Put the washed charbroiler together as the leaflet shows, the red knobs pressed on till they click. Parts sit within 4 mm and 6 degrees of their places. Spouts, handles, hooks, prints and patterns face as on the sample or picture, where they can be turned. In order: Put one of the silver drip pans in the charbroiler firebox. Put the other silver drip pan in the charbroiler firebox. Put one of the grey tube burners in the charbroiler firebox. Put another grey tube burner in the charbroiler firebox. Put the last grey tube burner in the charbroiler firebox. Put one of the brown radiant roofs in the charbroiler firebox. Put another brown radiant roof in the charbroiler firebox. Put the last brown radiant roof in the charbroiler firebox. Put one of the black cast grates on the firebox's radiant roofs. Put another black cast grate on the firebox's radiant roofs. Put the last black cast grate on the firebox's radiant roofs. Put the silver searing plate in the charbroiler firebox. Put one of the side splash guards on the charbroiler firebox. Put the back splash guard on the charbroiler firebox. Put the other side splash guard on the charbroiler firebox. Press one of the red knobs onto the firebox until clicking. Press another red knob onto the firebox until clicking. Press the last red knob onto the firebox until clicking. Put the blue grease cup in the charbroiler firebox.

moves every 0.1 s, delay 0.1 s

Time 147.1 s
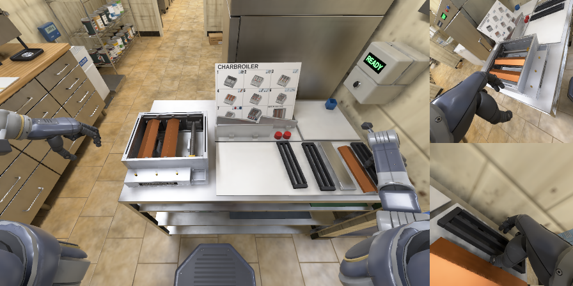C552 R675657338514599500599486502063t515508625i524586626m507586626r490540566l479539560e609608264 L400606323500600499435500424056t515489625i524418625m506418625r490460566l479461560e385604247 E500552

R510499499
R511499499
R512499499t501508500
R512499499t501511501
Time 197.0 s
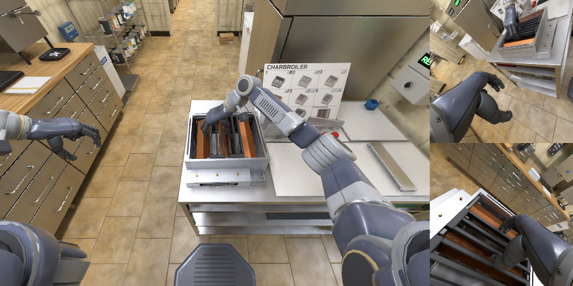C552 R503633362504600500400504497061t514510624i524585625m507585625r490541560l478540554e575593307 L401607323501600499435500424056t515489625i524418625m506418625r490460566l479461560e386604246 E500552

R502495499r500500502l500500502
R502495499t501498500r500500502
Rr500500502l501500502
Rt500498500r500500502
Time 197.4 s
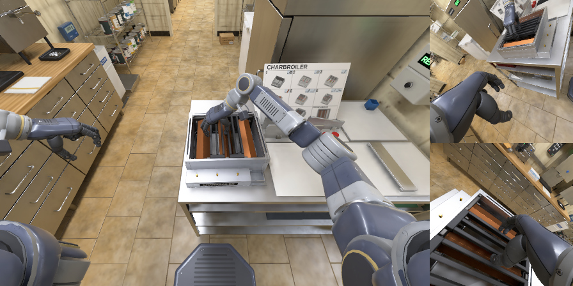C552 R503632362504600500400504497059t515510624i524584625m506584626r490541564l478539558e575593307 L401607322500600499435500424056t515489625i524418625m506418625r490460566l479461560e386604246 E500552

hold
Rr500499501l500500501
hold
Rt499499500
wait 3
R501495499
R501489499
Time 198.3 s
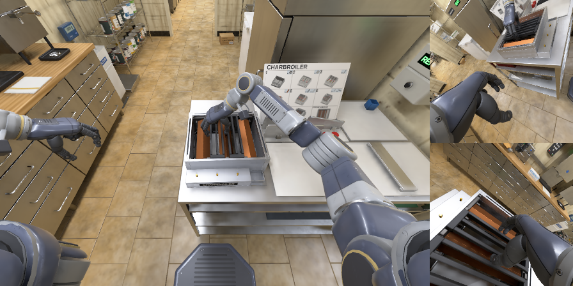C552 R503632362504600500400504497059t515510624i524584625m506584626r490540566l478539559e575593308 L400607323500600499435500424056t515489625i524418625m506418625r490460566l479461560e386604246 E500552

R502481498500501500500t500501500e503489503
R506477498500503500500e507488502
R515483497500509500500
R525492495500515501500
